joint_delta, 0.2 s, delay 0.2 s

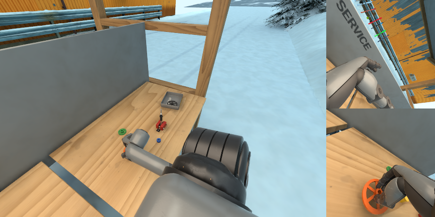R joints -19 13 -4 117 -3 -62 24, 451 -343 48, 2 -1 -100, 95 -30 2, 15, tips 17 27 124, 24 58 125, 6 59 125, -13 40 62. L joints 10 61 35 121 98 -59 98, 534 320 628, 31 -95 10, -92 -27 30, 96, tips 17 13 122, 29 -106 123, 6 -107 125, -18 -107 121. Torso joints 782. Base. Head -62 41. Camera 91 -74 706, 36 -67 -65, -88 -47 0

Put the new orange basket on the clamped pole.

R408524579594511617472485t501511498i500495499m500493497r500500497 L500500499499500500499500t500500500 B500500500
